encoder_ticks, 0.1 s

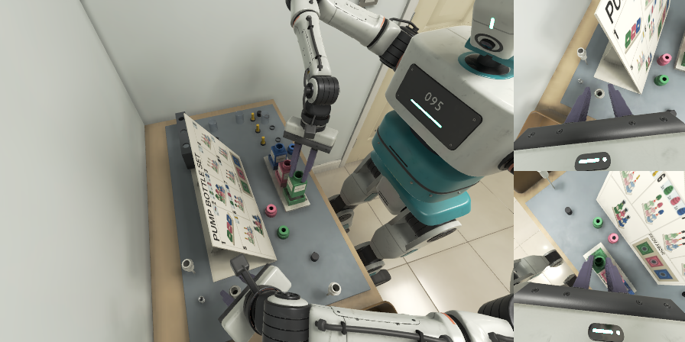R joints 116 31 -115 120 95 -58 41, 409 -62 157, 18 18 -97, 71 -71 -1, 28. L joints 90 33 -95 56 113 -62 -42, 667 179 145, 25 -43 -87, -87 -50 0, 43. Torso joints 367. Base. Camera 645 308 754, -16 -57 -81, -96 30 -1
3372,2403,736,3412,3128,1386,2509,28,3076,2420,962,2691,3330,1337,1569,43,367,0,0,2048

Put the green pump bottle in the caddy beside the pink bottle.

3370,2404,734,3410,3127,1387,2506,22,3069,2413,965,2677,3330,1338,1562,43,367,0,0,2048
